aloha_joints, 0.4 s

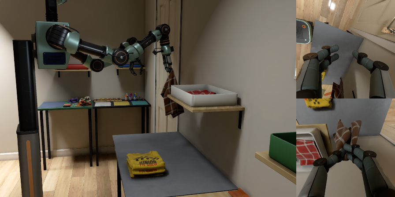R joints 67 -4 58 -4 -113 -78, 703 -210 1302, 20 -2 -98, 18 98 1, 0, tips 0 -6 146, 12 4 146, -12 5 147. L joints 53 0 74 1 -116 -172, 664 237 1245, 19 -1 -98, 97 14 19, 31, tips 0 24 145, 12 -23 147, -12 -23 146. Torso joints 930. Base. Camera -34 -1642 1413, 38 91 -18, 92 -38 1
[0.926, 0.002, 1.294, 0.011, -2.025, -2.998, 0.24, 0.000, 0.024, 0.145, 0.012, -0.023, 0.147, -0.012, -0.023, 0.146, 1.161, -0.065, 1.016, -0.065, -1.975, -1.361, 0.00, 0.000, -0.006, 0.146, 0.012, 0.004, 0.146, -0.012, 0.005, 0.147, 0.930, 0.000, 0.000, 0.000]

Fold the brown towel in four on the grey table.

[0.926, 0.002, 1.294, 0.011, -2.025, -2.998, 0.24, 0.000, 0.025, 0.146, 0.012, -0.023, 0.147, -0.012, -0.024, 0.147, 1.161, -0.064, 1.016, -0.065, -1.975, -1.362, 0.00, 0.000, 0.019, 0.130, 0.012, -0.016, 0.136, -0.012, -0.016, 0.136, 0.930, 0.000, 0.000, 0.000]
